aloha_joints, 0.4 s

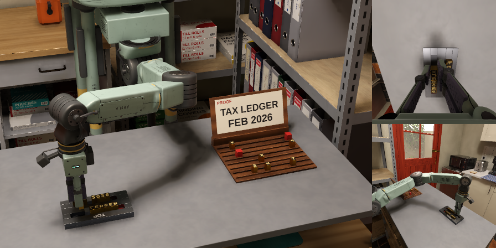R joints -7 104 83 76 78 100 23, 725 -311 73, 0 0 -100, -100 6 0, 16. Torso joints 597. Base. Camera 1943 -467 998, -81 29 -51, 34 94 0
[-0.130, 1.815, 1.443, 1.328, 1.360, 1.751, 0.394, 0.14, 0.597, 0.000, 0.000, 0.000]

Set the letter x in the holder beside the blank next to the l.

[-0.132, 1.813, 1.444, 1.332, 1.362, 1.748, 0.394, 0.10, 0.597, 0.000, 0.000, 0.000]
